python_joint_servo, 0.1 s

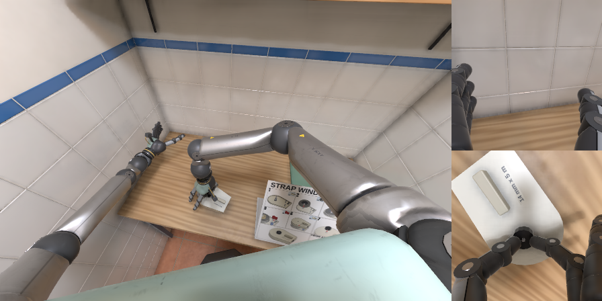R joints 72 7 -101 86 -77 -17 52, 444 18 62, 0 -2 -100, -45 89 -2, 10, tips 0 -17 143, 23 86 142, 0 11 144, -23 84 142. L joints 30 33 -45 68 1 21 130, 763 173 205, 82 -58 3, -58 -82 -6, 126, tips 0 76 145, 23 -74 147, 0 -74 147, -23 -74 147. Torso joints 863. Camera 129 -12 765, 62 -12 -77, -18 -98 0
right.servo_j([1.258, 0.120, -1.759, 1.499, -1.338, -0.300, 0.913])
right.gripper.move(0.010)
right.move_thumb(0.000, -0.017, 0.143)
right.move_index(0.023, 0.086, 0.142)
right.move_middle(0.000, 0.011, 0.144)
right.move_ring(-0.023, 0.084, 0.142)
left.servo_j([0.527, 0.577, -0.778, 1.191, 0.011, 0.374, 2.276])
left.gripper.move(0.126)
left.move_thumb(0.000, 0.076, 0.145)
left.move_index(0.023, -0.074, 0.147)
left.move_middle(0.000, -0.074, 0.147)
left.move_ring(-0.023, -0.074, 0.147)
torso.move(0.863)

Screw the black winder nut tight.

right.servo_j([1.249, 0.122, -1.763, 1.489, -1.331, -0.305, 0.917])
right.gripper.move(0.000)
right.move_thumb(0.000, -0.002, 0.136)
right.move_index(0.023, 0.089, 0.140)
right.move_middle(0.000, -0.012, 0.132)
right.move_ring(-0.023, 0.079, 0.145)
left.servo_j([0.529, 0.576, -0.779, 1.187, 0.010, 0.374, 2.276])
